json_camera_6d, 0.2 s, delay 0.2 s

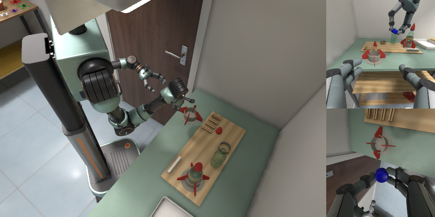R 88 -33 1109, 9 25 97, -34 92 -20, 22, tips 0 -19 145, 12 20 146, -12 20 146. L -28 -140 1254, 73 67 -13, -63 60 -49, 83, tips 0 51 146, 12 -50 146, -12 -50 147. Base. Camera 1060, 3 -62 -79
{"right": {"position": [0.088, -0.033, 1.109], "rotation": [0.936, 0.310, -0.165, -0.340, 0.918, -0.203], "gripper": 0.022, "thumb": [0.000, -0.019, 0.145], "index": [0.012, 0.020, 0.146], "middle": [-0.012, 0.020, 0.146]}, "left": {"position": [-0.028, -0.140, 1.254], "rotation": [0.253, -0.439, -0.862, -0.633, 0.599, -0.491], "gripper": 0.083, "thumb": [0.000, 0.051, 0.146], "index": [0.012, -0.050, 0.146], "middle": [-0.012, -0.050, 0.147]}, "base": [0.000, 0.000, 0.000]}

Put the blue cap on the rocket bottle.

{"right": {"position": [0.087, -0.033, 1.109], "rotation": [0.936, 0.310, -0.166, -0.340, 0.918, -0.205], "gripper": 0.008, "thumb": [0.000, -0.006, 0.140], "index": [0.012, 0.008, 0.143], "middle": [-0.012, 0.008, 0.142]}, "left": {"position": [-0.029, -0.141, 1.254], "rotation": [0.253, -0.439, -0.862, -0.634, 0.598, -0.490], "gripper": 0.084, "thumb": [0.000, 0.051, 0.146], "index": [0.012, -0.050, 0.147], "middle": [-0.012, -0.050, 0.147]}, "base": [0.024, 0.023, -0.170]}
